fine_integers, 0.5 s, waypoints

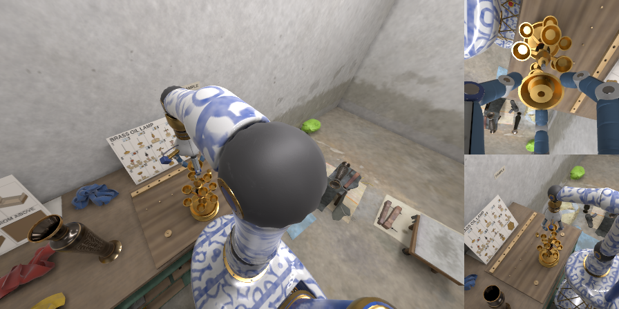R 366 -1 370, 0 0 -100, 98 -21 0, 53, tips 0 -35 146, 30 17 146, -30 17 146. Base. Camera 2 104 825, 53 -40 -75, -60 -80 0
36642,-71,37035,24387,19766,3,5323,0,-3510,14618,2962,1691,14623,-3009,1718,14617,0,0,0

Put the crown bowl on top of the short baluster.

36660,912,35034,24432,19797,-53,3829,0,-3199,14546,2609,1489,14544,-2639,1476,14519,0,-1,0
